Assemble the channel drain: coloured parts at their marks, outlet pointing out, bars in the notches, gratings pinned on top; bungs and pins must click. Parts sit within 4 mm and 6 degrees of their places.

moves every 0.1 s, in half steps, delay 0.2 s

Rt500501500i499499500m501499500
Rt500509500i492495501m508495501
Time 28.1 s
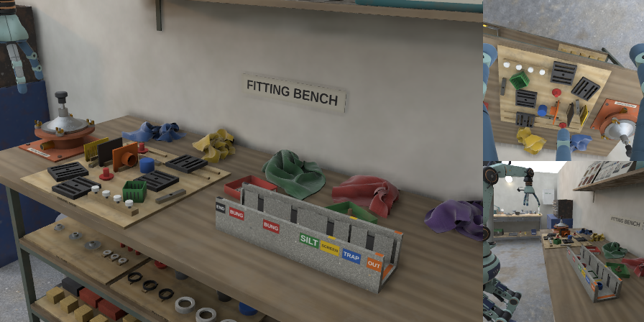C522 R368561530500600500439500580142t500418647i570541647m430541647e379515445

Rt500509500i476486506m524486506
Rt500508500i470483505m530483505
Ri470483502m530483502
Ri471483498m529483498
Ri474485496m526485496
Ri477487495m523487495
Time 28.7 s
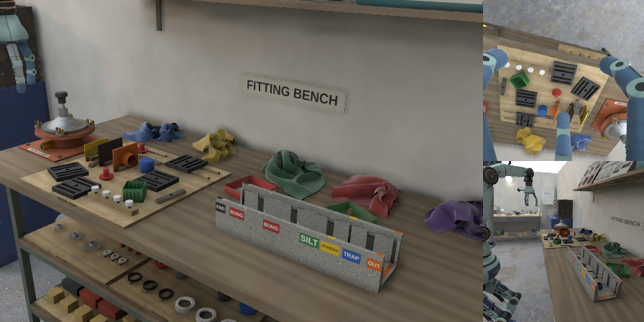C522 R368561530500600500439500580088t500429647i537521652m463521652e379515445

hold
hold
hold
hold
B501500501
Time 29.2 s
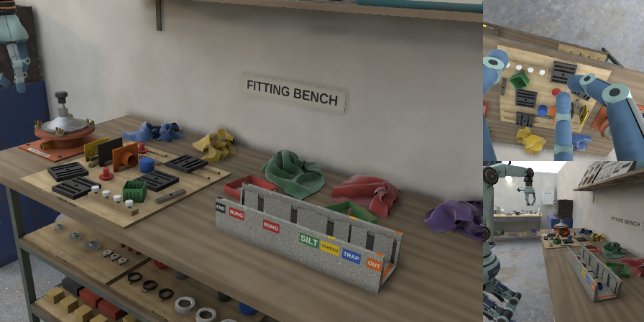C522 R368561530500600500439500580047t500429647i510506647m490506647e379515445

B508498507
B521495518
B535492530
B546490540
B554489547
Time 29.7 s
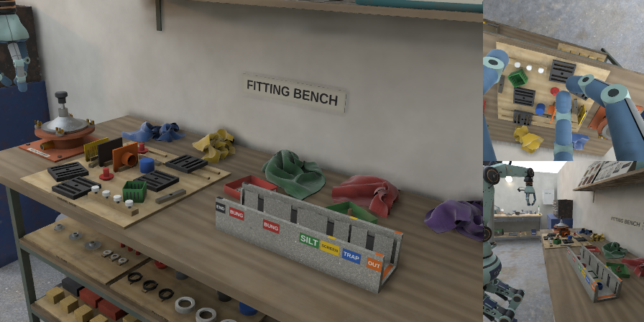C522 R371561534500600500434500575047t500429647i510506647m490506647e386515449

B558488550
B557489548
B552490545
B544491538
B533493529
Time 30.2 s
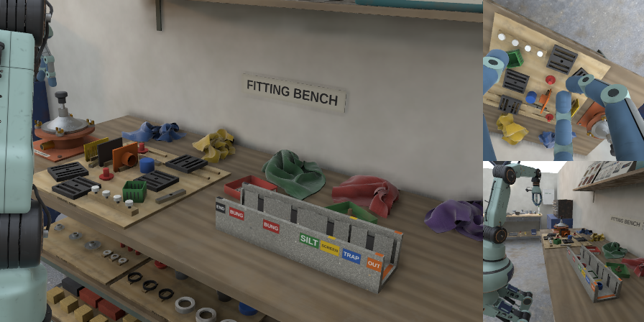C522 R379561545500600500423500563047t500429647i510506647m490506647e408515465

B519496517
hold
hold
hold
hold
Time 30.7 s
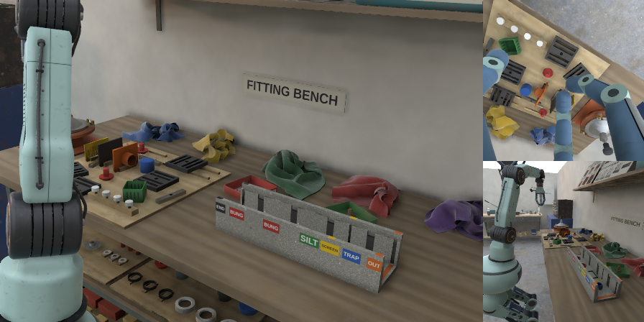C522 R380561549500600500419500559047t500429647i510506647m490506647e415515471

hold
hold
hold
R506508501
R514518503
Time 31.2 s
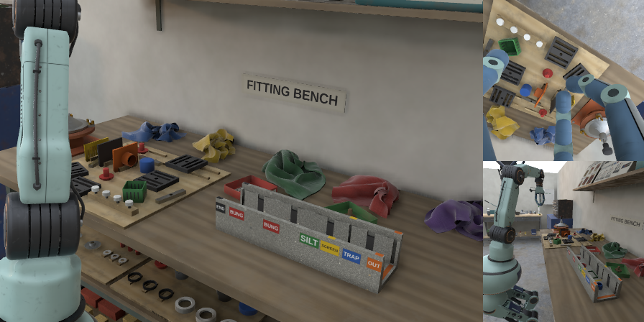C522 R380561549500600500419500559047t500429647i510506647m490506647e415515471

R525532504500496500500
R538548506500490500500
R550566508500484500500
R561580509500478500500
R569588510501474498500
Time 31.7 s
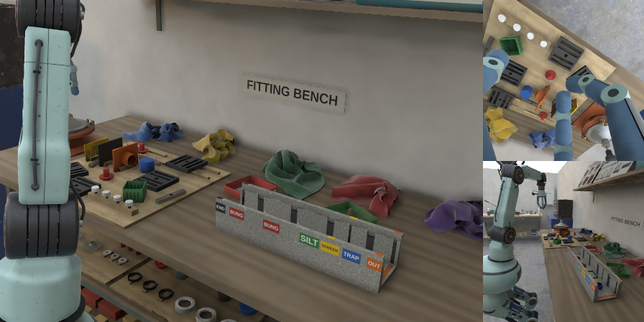C522 R388572550500600499415500553047t500429647i510506647m490506647e418515468

R573594510501470498500
R573594510501468498500
R571594510501468498500
R567596510501468498500
R563602509500468500500
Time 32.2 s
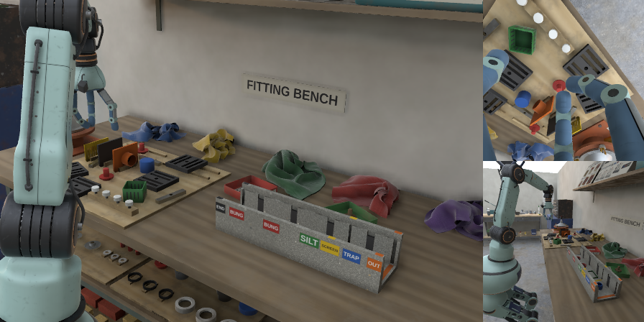C522 R408597553500600499404500527047t500429647i510506647m490506647e421515469

R551602510500472500500
R537598507503478499500
R521586504503484499500
R511570501501488498500
R504546500
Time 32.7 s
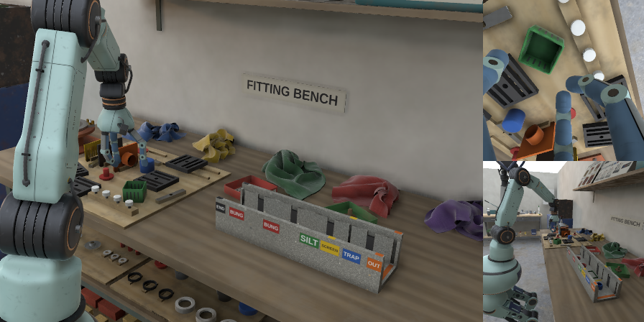C522 R421626555499600500400499503047t500429647i510506647m490506647e422519479

R500528500
R500512500
R500504500
hold
hold
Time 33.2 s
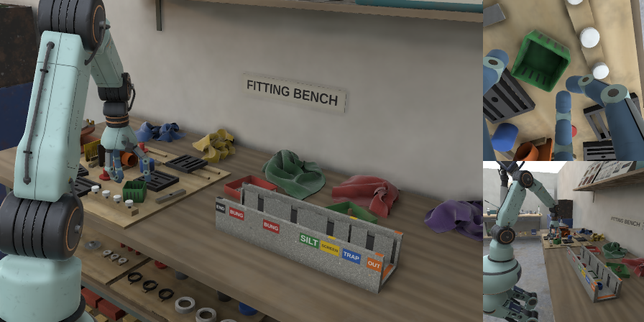C522 R421632554500600500400500501047t500429647i510506647m490506647e423520482

R500504500
R500512500
R502524501
R502530501
R500526500
R500518500
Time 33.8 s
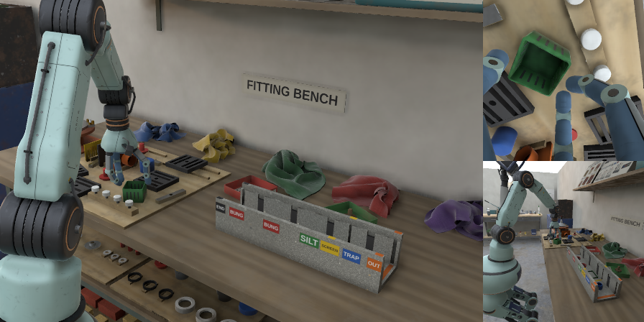C522 R421636554500600500400500501047t500429647i510506647m490506647e423521484

R503508499
R505502498
hold
hold
hold
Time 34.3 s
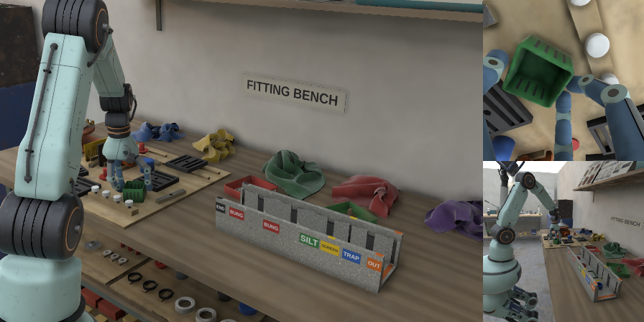C522 R422639554500600500400500501047t500429647i510506647m490506647e423522486

Rt500513500
hold
hold
Rt500509499
Rt500512498i501497500m499497500
Rt500514498i501495500m499496500
